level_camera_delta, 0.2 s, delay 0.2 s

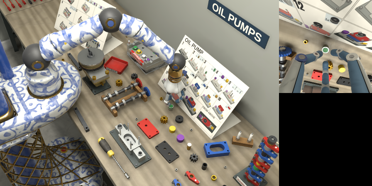R 162 1167 999, 0 100 1, 40 1 -92, 29, tips 0 -17 147, 22 12 146, -22 13 146. Base. Camera 1236, 0 74 67, 100 -1 0

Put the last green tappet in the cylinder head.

R500521500500500500511t500490500i503502500m497502500 B500500500
